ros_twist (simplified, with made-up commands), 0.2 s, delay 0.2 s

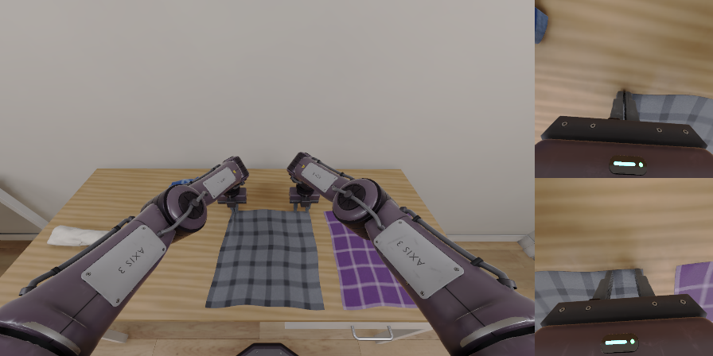R 637 -143 840, 0 -1 -100, 0 -100 1, 38. L 640 136 834, 0 0 -100, 1 -100 0, 3. Base. Head 0 45. Camera 139 0 1534, 70 0 -71, 0 -100 0

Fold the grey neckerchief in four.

right_twist: {linear: {x: -0.001, y: 0.000, z: -0.015}, angular: {x: 0.00, y: 0.00, z: 0.00}}
right_gripper: {position: 0.038}
left_twist: {linear: {x: 0.000, y: 0.000, z: 0.000}, angular: {x: 0.00, y: 0.00, z: 0.00}}
left_gripper: {position: 0.004}
cmd_vel: {linear: {x: 0.000, y: 0.000}, angular: {z: 0.00}}
head: {pan: 0.00, tilt: 0.00}
